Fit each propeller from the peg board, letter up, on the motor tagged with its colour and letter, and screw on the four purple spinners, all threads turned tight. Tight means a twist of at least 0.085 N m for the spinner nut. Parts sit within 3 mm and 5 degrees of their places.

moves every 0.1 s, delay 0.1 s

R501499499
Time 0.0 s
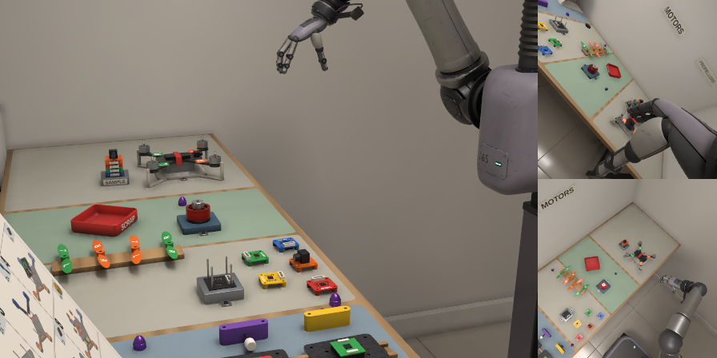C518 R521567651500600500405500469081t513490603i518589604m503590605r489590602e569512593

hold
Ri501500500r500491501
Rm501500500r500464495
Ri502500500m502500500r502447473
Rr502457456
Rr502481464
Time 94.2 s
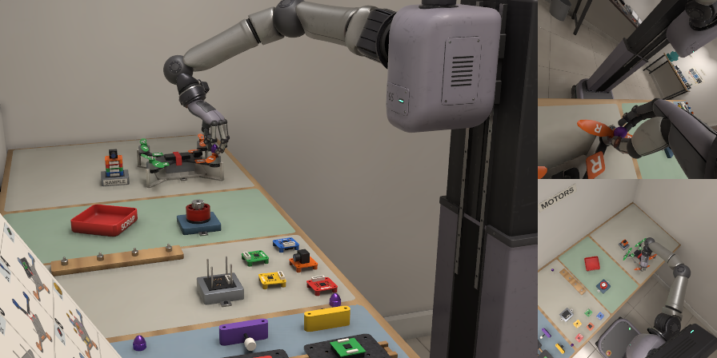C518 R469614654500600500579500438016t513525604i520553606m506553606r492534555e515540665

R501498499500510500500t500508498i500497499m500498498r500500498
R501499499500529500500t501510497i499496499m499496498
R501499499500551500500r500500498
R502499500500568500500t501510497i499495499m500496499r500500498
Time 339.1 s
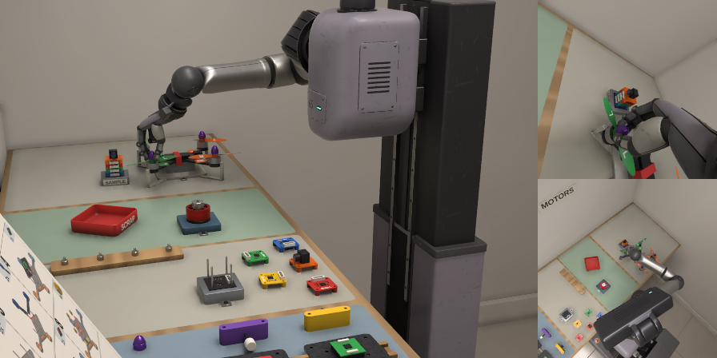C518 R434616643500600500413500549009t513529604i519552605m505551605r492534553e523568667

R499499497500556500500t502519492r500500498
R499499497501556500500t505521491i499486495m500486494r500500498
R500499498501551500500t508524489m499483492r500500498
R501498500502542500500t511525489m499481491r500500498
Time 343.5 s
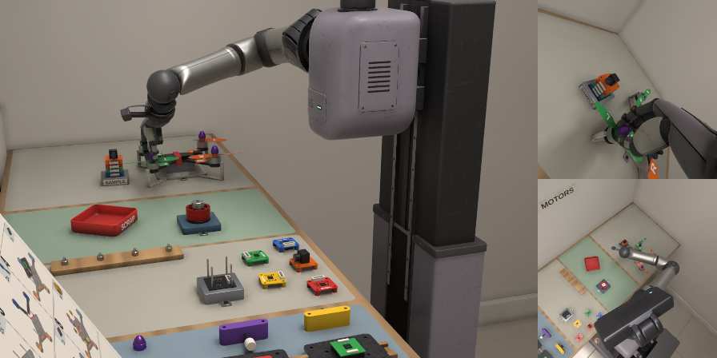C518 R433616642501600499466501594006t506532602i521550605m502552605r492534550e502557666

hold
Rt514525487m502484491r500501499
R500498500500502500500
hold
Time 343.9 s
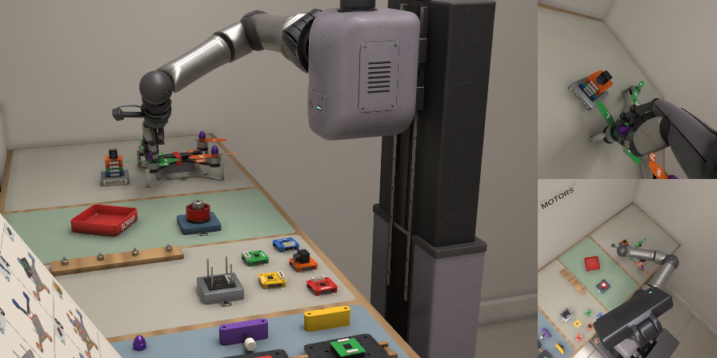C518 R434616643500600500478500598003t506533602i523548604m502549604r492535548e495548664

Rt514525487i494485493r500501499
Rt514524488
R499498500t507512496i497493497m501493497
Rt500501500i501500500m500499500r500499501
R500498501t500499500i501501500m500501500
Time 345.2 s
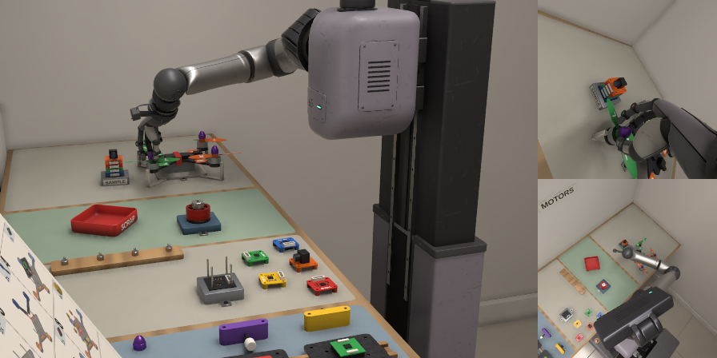C518 R433616642501600497437503578014t507527602i524554605m502554605r492535548e508563666

R501498503503464502500t499500500i499499499
R500498501502482501500t499500501
hold
Rt500501500
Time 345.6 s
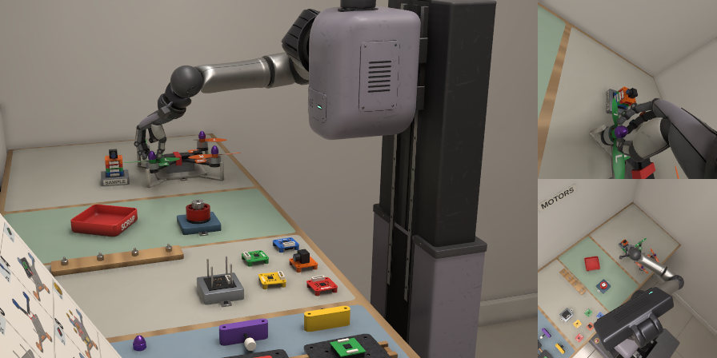C518 R433616643500600500412500547014t506526602i523553604m502553605r492535548e522568666

Ri500500501
hold
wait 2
Rt507497502i497496501m503497501r500499507
R501499499t507496502
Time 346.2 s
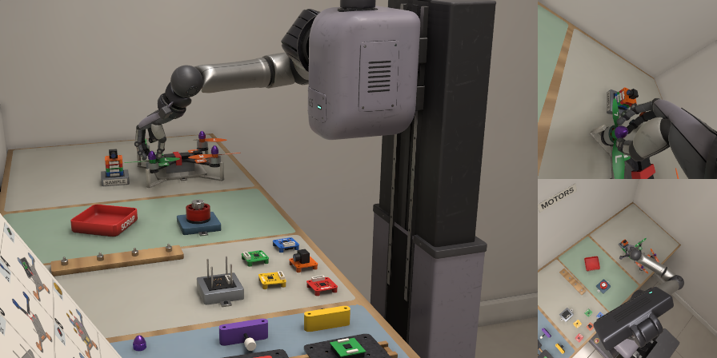C518 R433616643500600500411500547014t506527602i523553605m502553605r492535549e522568666

R502499498i497495500m502496500
Rt502503500i498498499m501499499
Rt502515496i498493497m500494496r500500499
R502500498500504500500t503526490i497487494m500488493r500500497e499504499
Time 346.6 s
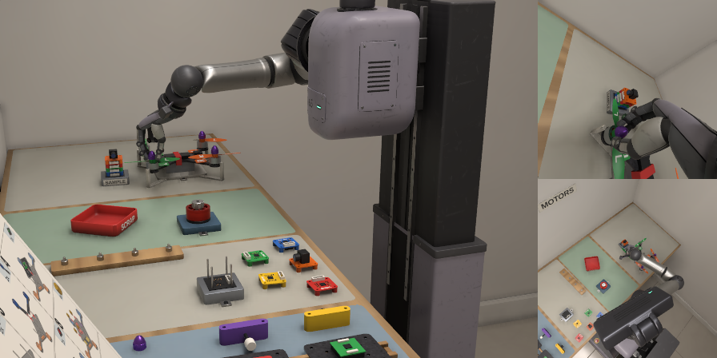C518 R434615643500600500411500547013t513525604i520551606m505551606r492534555e523568666

R501500497500524500500t504530485i497482492m499484491e481501499
R500500497500546500500r500500498
R500499497500554500500t503527487r500500498
R499499499501551500500i495486493r500500498
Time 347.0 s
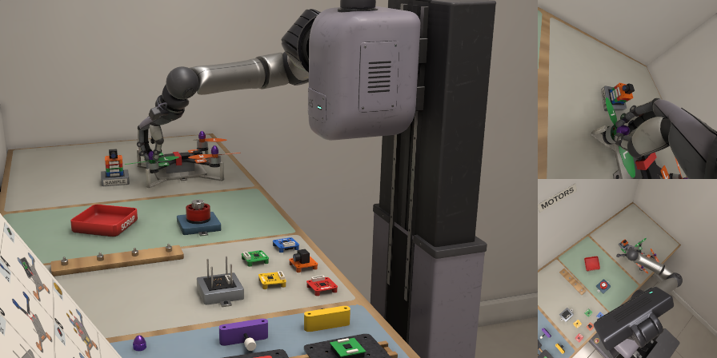C518 R434616643501600499427501569005t511531602i522548604m502550604r492534552e518568666

R499499499501544500500t506526487i494484493m502482491r500500498
R499498500501540500500t508526487i494484493r500500498
R500498501501531500500t510525487m502479489r500500498
R500498501501520500500t511524488i493487494m500481491r500501498
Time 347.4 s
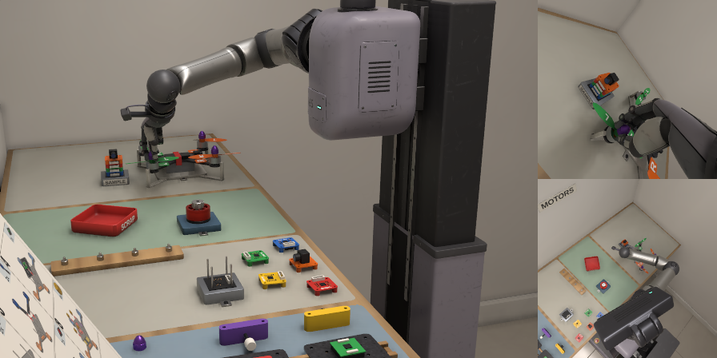C518 R434616642500600499467501594003t507533602i524544604m505553606r492534549e502558666

R500498500501510500500
Rt512521490i493488494m502483491
Rt514519491i494488494r500501499
Rt509518492i495491496m504488494
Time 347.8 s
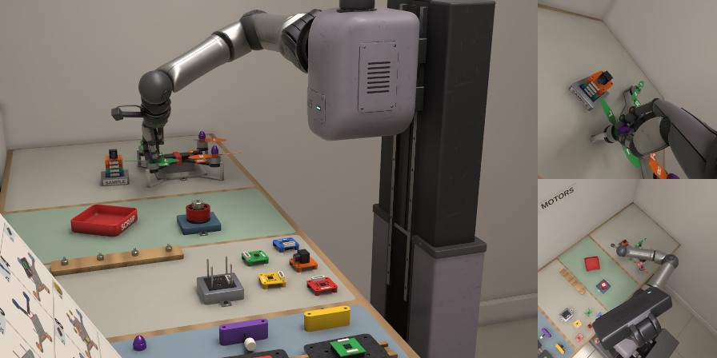C518 R433616642500600500479500598001t506534602i523544604m502550605r492535548e495547664

Rt508516493i496492496
R501499502t504508497i499496498m501493497
Rt501500500i500499500m500499500r500499501
R500499503t501498500i500501500m500501500
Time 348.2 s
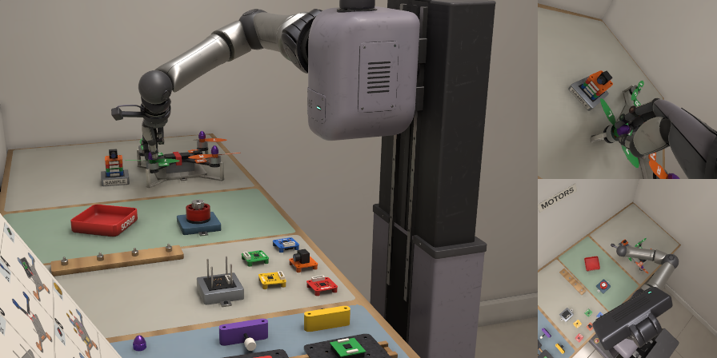C518 R434616642500600500479500598003t505533602i523546604m503552606r492535547e494547664

R500499503t501498500i500502500m499502500
R500499501500496500500t501498500i500503499m499504500e508514503
R500499500500490500500t504496501i500507500m501503500r500500502e517526505
R500500498500473500500t507495501i498508500m502502499r500499505
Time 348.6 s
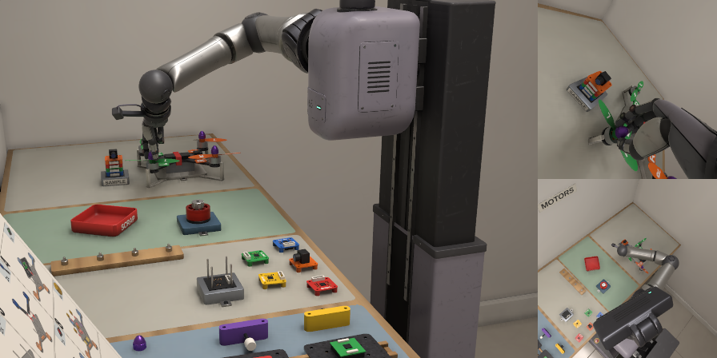C518 R433616643500600500477500597012t505528602i523550605m502555606r492535548e496549665

R500500499499456500500t508494502i498505500m502500499
R501499501500442501500t505497501i497502500m502500499r500500505
R502497503501435502500t501499501
R502497504502446502500i498499501
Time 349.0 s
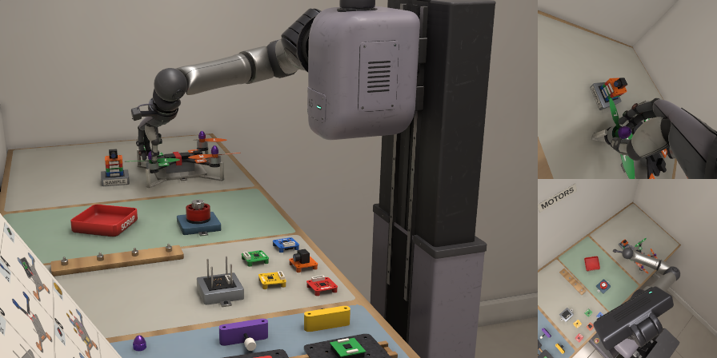C518 R433616642501600497436503577021t513522604i521556605m505556605r492534554e509564666

R501497503502466502500
R500498501502484501500
hold
hold
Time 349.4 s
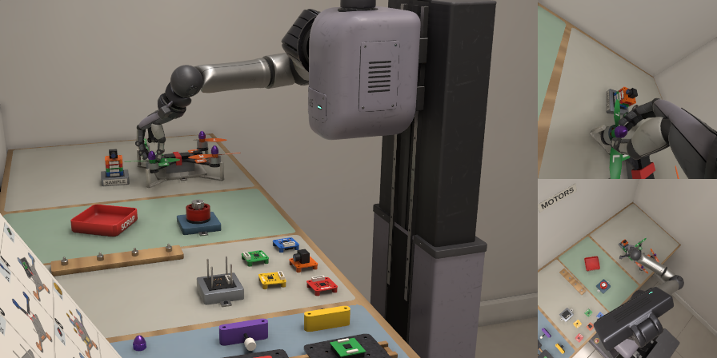C518 R434616643500600500412500548020t512523605i519555606m505556605r492534555e522568666

Ri501500500
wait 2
Rt500505500i500494500m500496501
R501500498
Rt500505500i500493500m500495500
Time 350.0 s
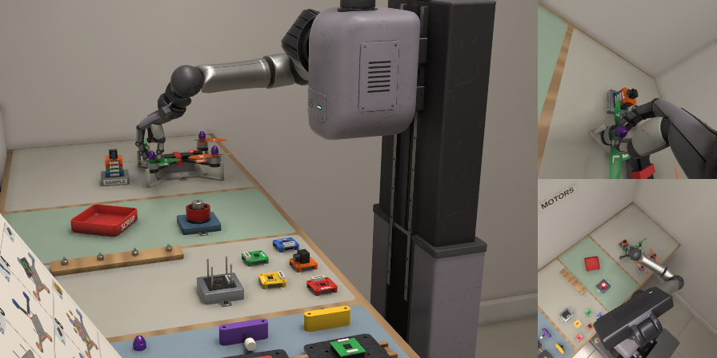C518 R434616643500600500412500547016t512525605i520553606m505554606r492534555e522568666

R502500498t500501499i500497499m500496499
Rt502514496i498491497m500493497r500500499
R501500498500504500500t503526489i497485494m499488494r500500497
R501500497500524500500t505534482i496480491m499483491
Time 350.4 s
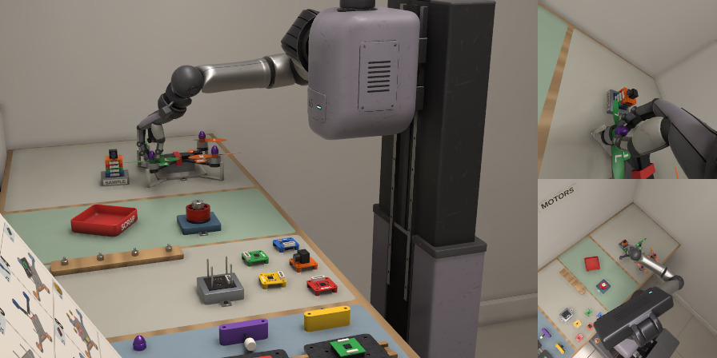C518 R434616643500600500412500547011t512528604i521551606m505551605r492534554e523569666

R500500496500545500500t505532483m499484491e458489500
R499500497500554500500t506531483i496479490m500483491r500500498e448482499
R500500500501551500500t506530484m502481490r500500498
R502499501501545500500i499483492m505480489r500500498
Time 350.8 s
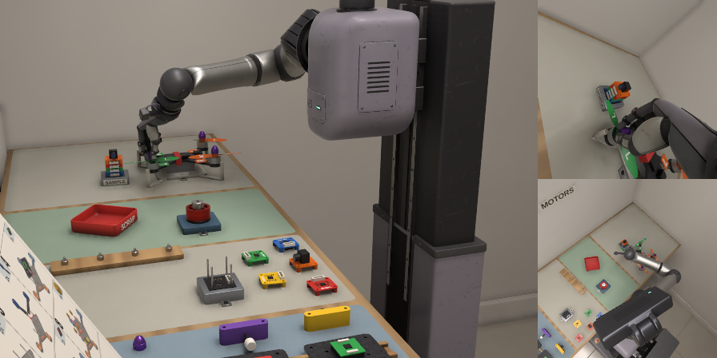C518 R433616642500600499438501578002t514534602i519543603m499553605r492534551e513566666

R502498502501541500500t498521488i498491496m504478488r500500498
R503498502501531499500t501525485m503476487r500500498
R506498503501520499500m501478490r500501498
Rt504524486
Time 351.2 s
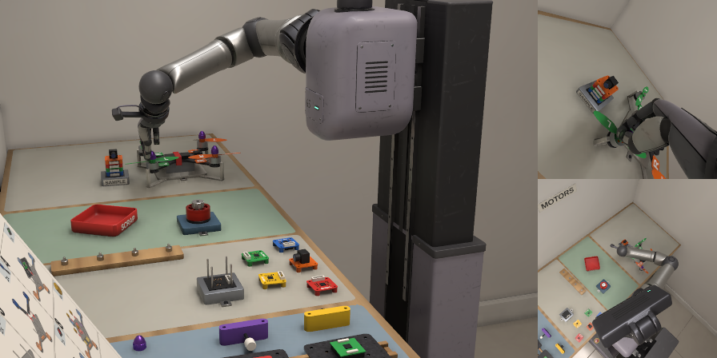C518 R431616642500600500473500596000t513537602i515540603m507554606r492534549e497551665

Rt503522488m496482491r500501499
Rt502520490i502491496m495484493
Rt501516492i502493497m495485494r499501499
Rt499512495i501494498m495487495
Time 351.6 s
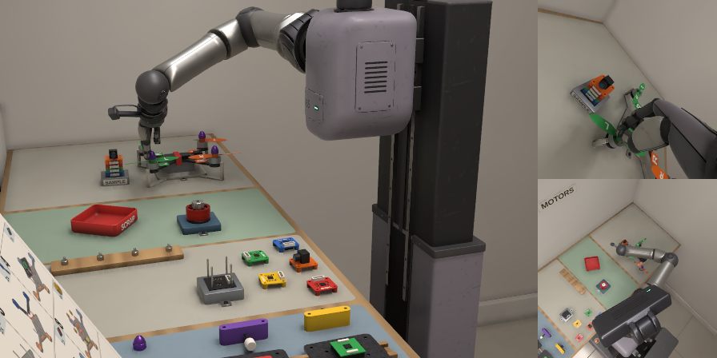C518 R431615643499600500478500598000t517538601i519543604m508552606r492536547e494545664

R508495499t498507497i499495498m496488495
R507490498t496504499i499496498m498490496
R506484498t494500501i500497499m499492497e510519505
R505480497t493498501e509516503
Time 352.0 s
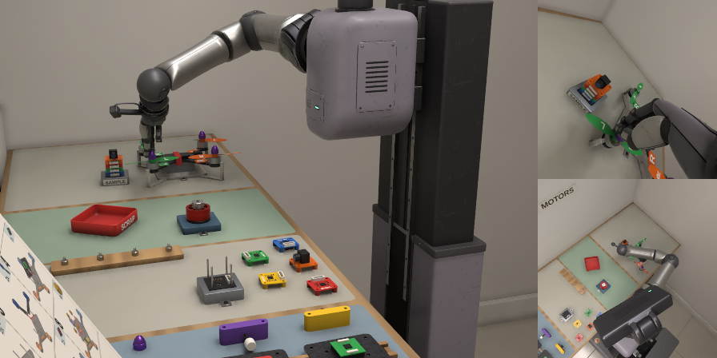C518 R432614643500600500479500598000t521540601i519545605m505552607r491536547e496549665

R505481497i500497499m500493497e507512502
Rt494498500e504507501
Rt497494502i500503500m501501501r501498506
hold
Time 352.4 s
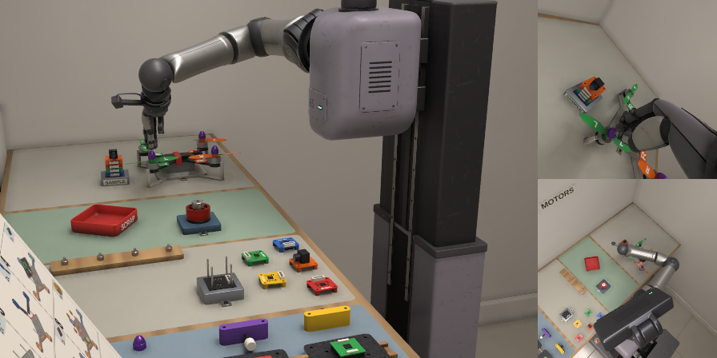C518 R434609642500600500479500598000t514536603i520544605m505545604r491536547e497551665

Rm500502501r500500506
Rr500500504
Rt500497500i500503500m500503500
Rt500489500i500510500m500511500
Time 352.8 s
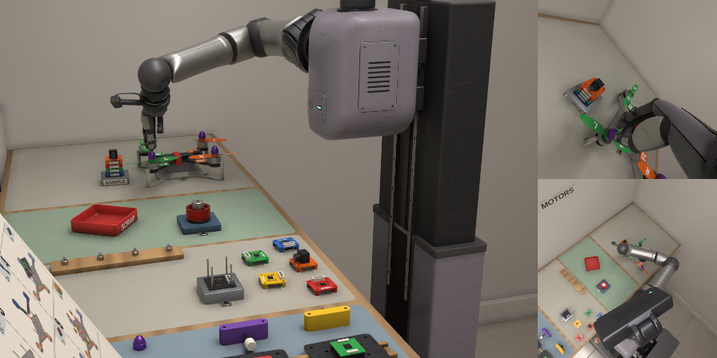C518 R433609643500600500479500598003t513531604i520548605m505547605r492535555e497552665

Rm500510500
R500500499500493500500
R500500499500484500500
R501500499500471500500
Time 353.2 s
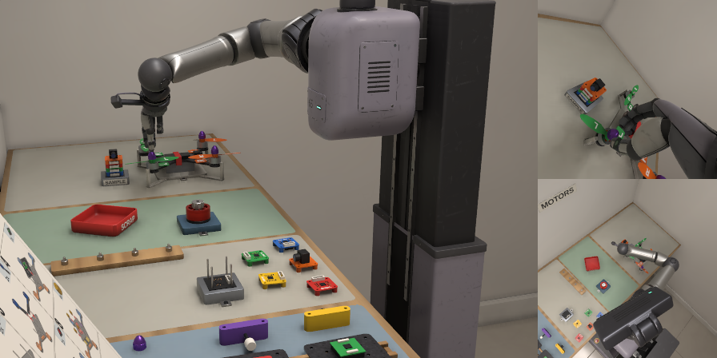C518 R433609642500600500476500597023t513521604i520557605m505557605r492534555e498552665

R501499500500460500500
R501499502500452501500
R501498503501449501500
R501498503501455501500
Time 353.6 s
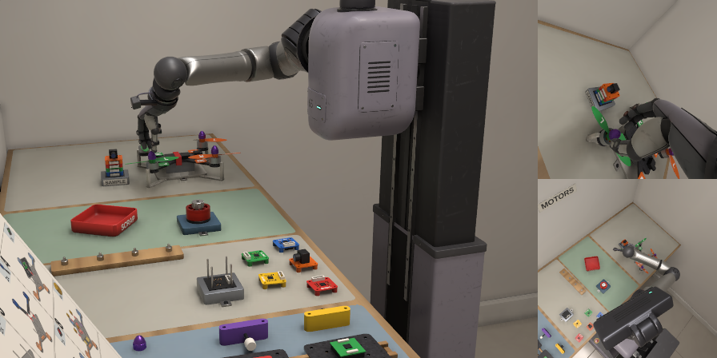C518 R433610642501600498438502578024t513521604i520557605m505558605r492534555e509565666

R501498502502463501500
R500498501501476501500
hold
hold
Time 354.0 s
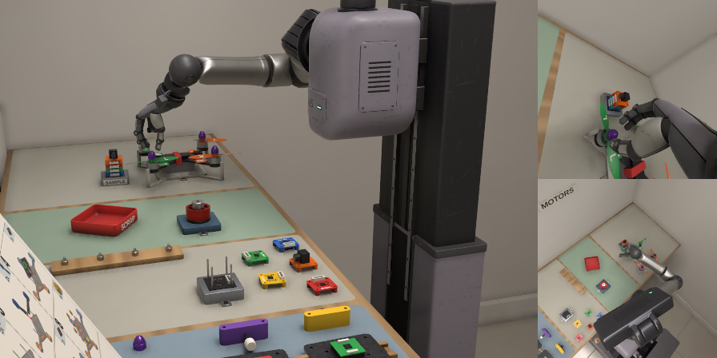C518 R433609643500600500413500549024t513521604i520558605m505558605r492534555e521570666

R500500499500498500500
hold
hold
R500504499
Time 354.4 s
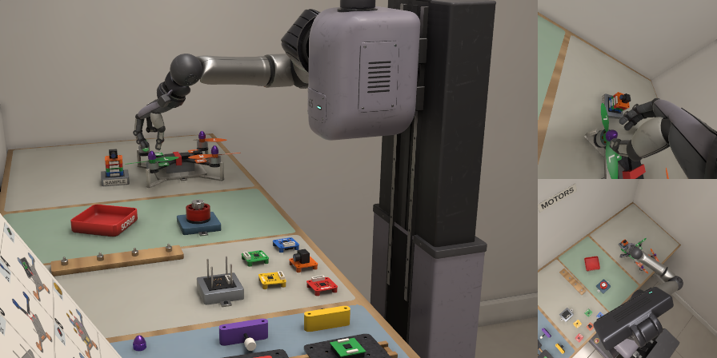C518 R433609643500600500412500547024t513521604i520558605m505558605r492534555e522570666

R501509499
R501513499
R501515499
R500513499
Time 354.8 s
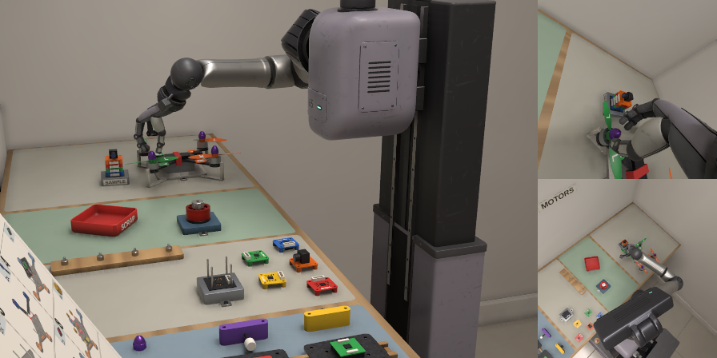C518 R434612643500600500412500547024t513521604i520558605m505558605r492534555e523570666

R500511499
hold
hold
hold
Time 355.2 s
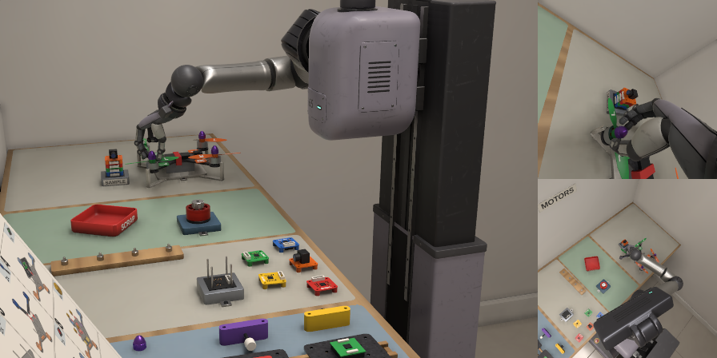C518 R434615643500600500412500547024t513521604i520558605m505558605r492534555e523570666

R500500499
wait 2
Rt500505500i500496500m500495500
hold
Ri500496500m500495500
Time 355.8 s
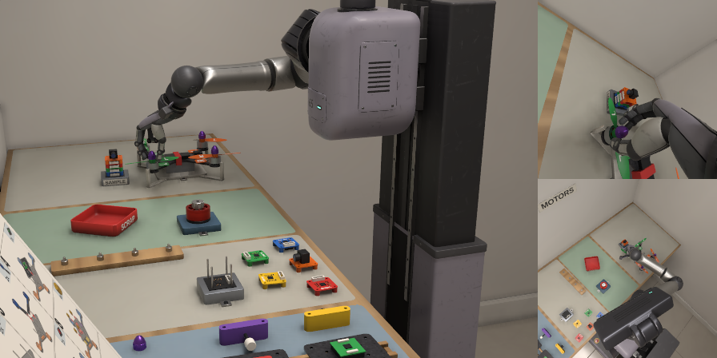C518 R434616643500600500412500547020t513523604i520556605m505555605r492534555e523570666

Rt500504500i500496500m500495500
Rt500504500i500496500m500495500
Rt500499500i500495500m500500499
Rt500506498i499497499m500497498
Rt502520492i498492496m499490495r500500498
R501499499t503526489i498489495m499487494
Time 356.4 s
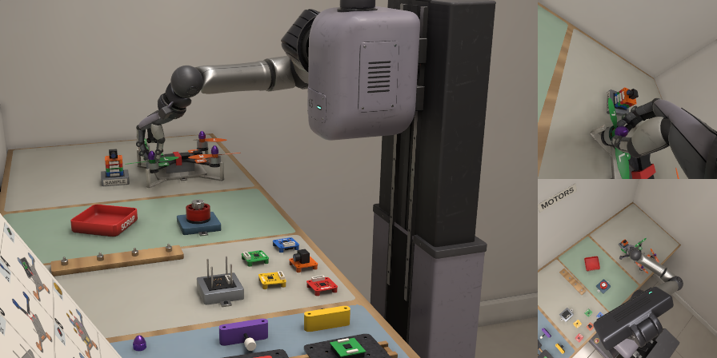C518 R433616643500600500412500547012t513526604i520551605m505551605r492534555e523570666

Rr500500498
Rt502523491m500489495r500500498
R501499499t501522491r500500498
Rr500500498
hold
R501499498500513500500r500500498e491503499
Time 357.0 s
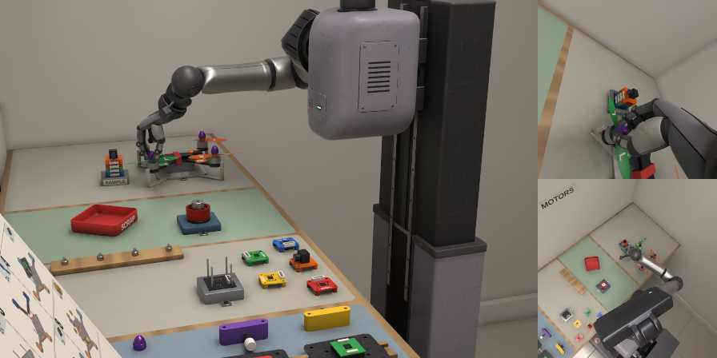C518 R434616643500600500412500547009t514529604i520551605m504550605r492534552e523571666

R500499497500536499500
R500499497500548500500
R500499498501545500500t502524489i497487495m500486493r500501498e457487499
R500499499501536500500t505527486i497486494m500483491
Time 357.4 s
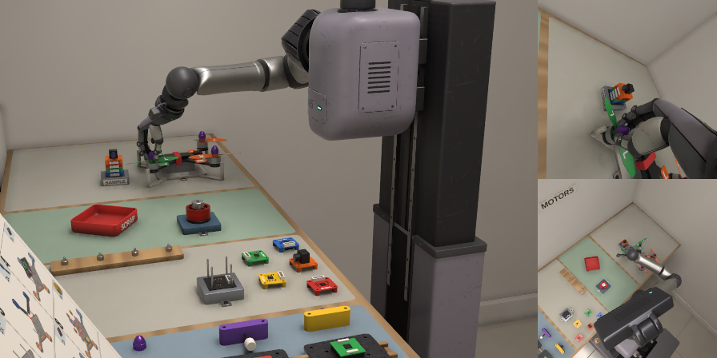C518 R434616643501600499427501568009t511530603i520550605m504552605r492534550e516570666

R501498499501528500500t508529484i497485493m499481490r500501498
R501498499500524500500
R501499498500522500500i497486494r500501499e475478499
R500499497500521500500t511529484m495480489e471463499
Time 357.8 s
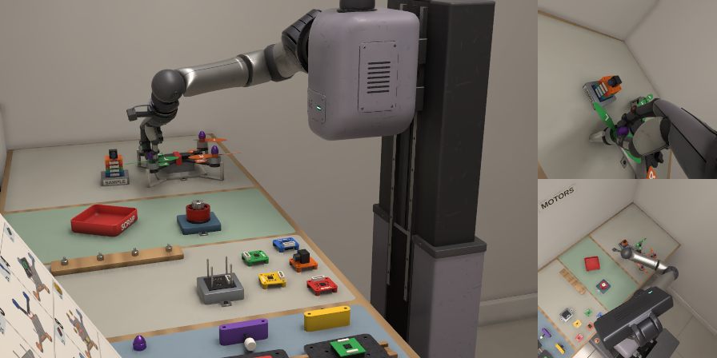C518 R433616643500600500455500589008t507530603i520549604m509552605r492536547e506565665

R501499497500520500500e463435496
R502498499500516500500t514529485m496478488
R502498500500511500500
Rt516527485i497485493m501480489
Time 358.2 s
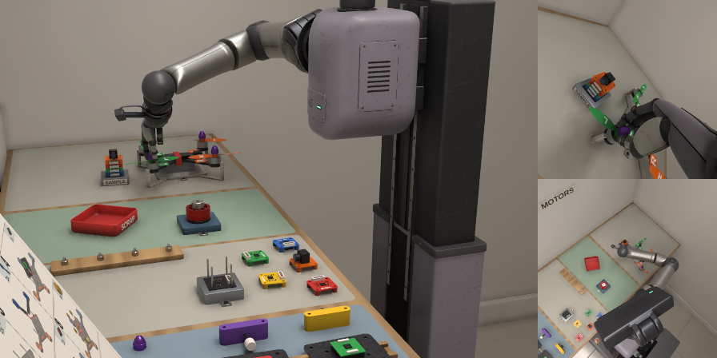C518 R433616642500600500474500597006t505532602i520549604m503552605r492536547e496551665

hold
R501498499
Rt515527485i493485493m500484491
Ri492483492m500486492
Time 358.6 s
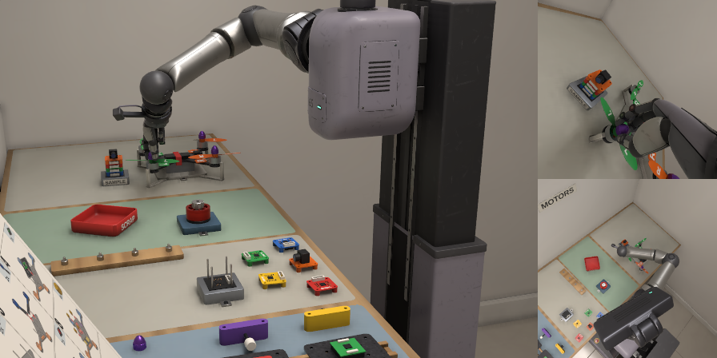C518 R434616643500600500479500598003t508533602i524548604m504548604r492536547e494545664

hold
Rt513528485i497478490m498488494
Rt509523489i496482492m497491495
R494497497t503509497i498493498m499498499e501503501
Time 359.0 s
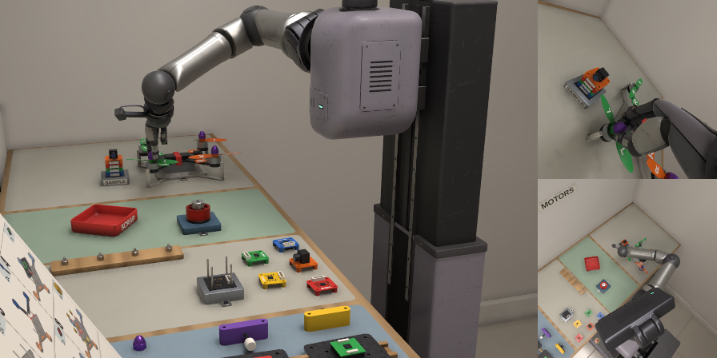C518 R435616643501600500480500598005t512531603i521553605m507545603r492536547e494545664

R494497498t499500500i500501500m501502500e502506501
R494497499t500498500i500502500m501503500e503508501
Rt500497500i500502500m502504500e503508501
R494498499t501497500i500503500m501504500
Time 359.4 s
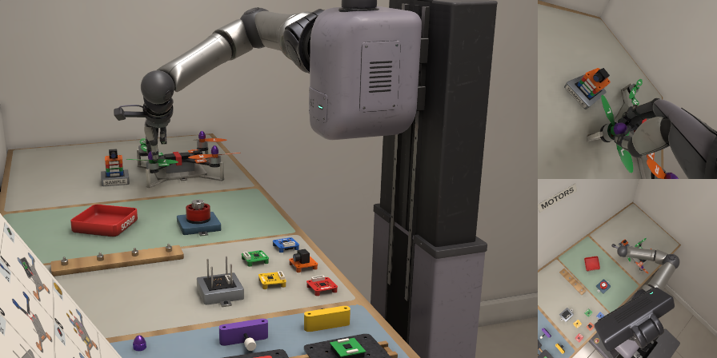C518 R435616643501600500480500598009t511529603i521555606m507547603r492536547e494546664

R495497499t501488501i500510500m501514501r500499503
R496491498t502477501i501517500m501524501r500498505e505511503
R499484498500499500500t502473500i501519500m498530500r500498506e509515504
R502474493500497500500t501483500i499512499m497518500e508511503
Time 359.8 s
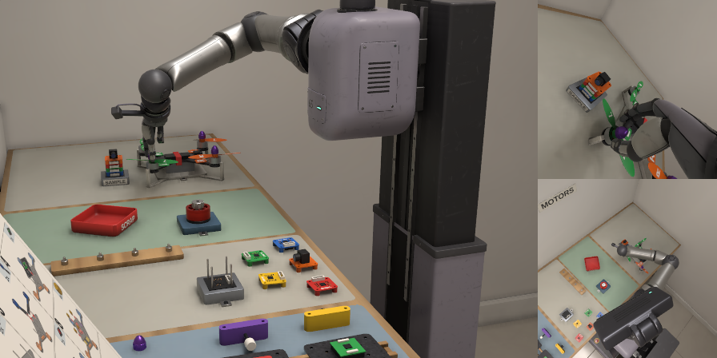C518 R433615643500600500479500598034t512517604i521565606m509562604r492535550e495549664

R504468485500495500500t500493500m497506500r500499503e503503501
R505470465501490500500r500500502
R507477446501485500500t500501500m499498501e474457488
R509486431501480500500r500500501e461440476
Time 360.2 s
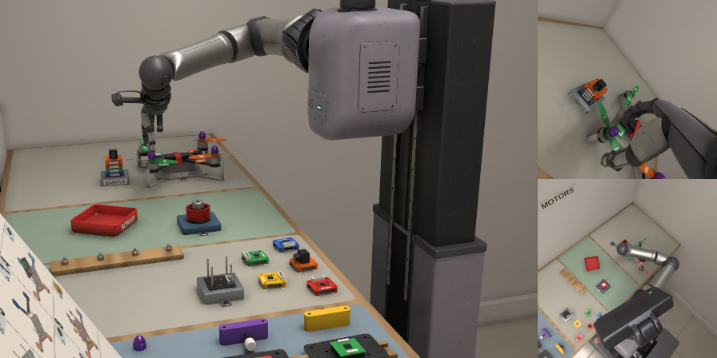C518 R434607639500600500475500597065t512500604i520577605m506579605r492534554e496550665

R512493424500476500500
R513498422500473499500
R513500422499470499500
R513501423499468499500
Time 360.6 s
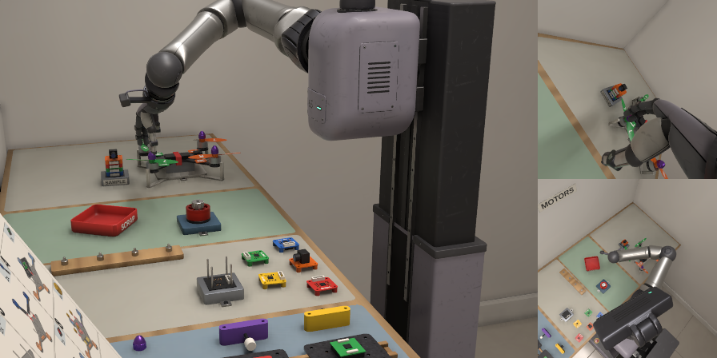C518 R436603617499600501452499588063t513502604i520577605m505577605r492534555e484532656

R513501424499466499500
R513501425499465499500e469481455
R512500425499463499500e472486454
R512500426499462499500e476488455
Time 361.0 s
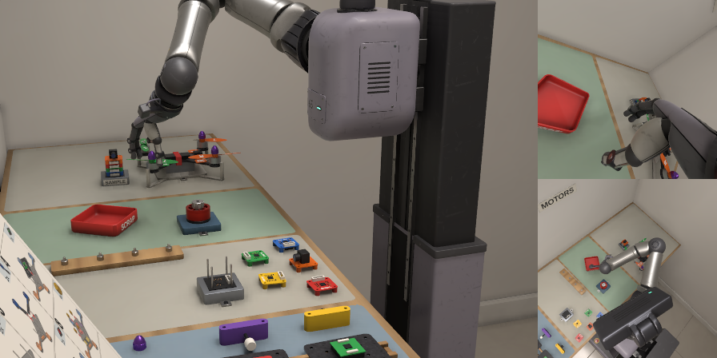C518 R440603594500600501425499566063t513502604i520577605m505577605r492534555e472521641

R511500427499462500500e479491455
R511500428499461500500e482493456
R511499431499462500500e486494459
R508499448499471500500e490497471
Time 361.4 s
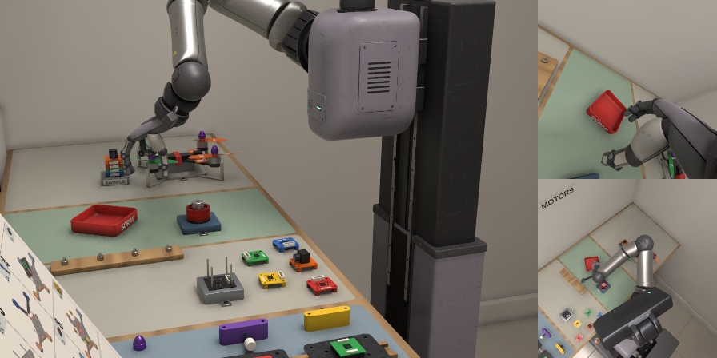C518 R443604571500600501405500530063t513502604i520577605m505577605r492534555e464518627

R505499469
hold
hold
R501499499500499500500
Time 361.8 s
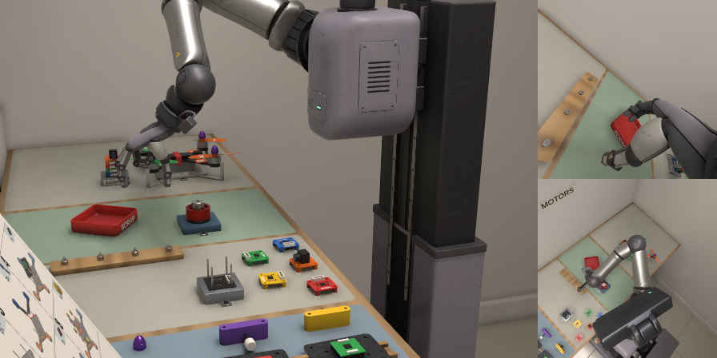C518 R445604558500600500400500506063t513502604i520577605m505577605r492534555e462517619

hold
hold
R503499478500488500500
R506499457500476500500
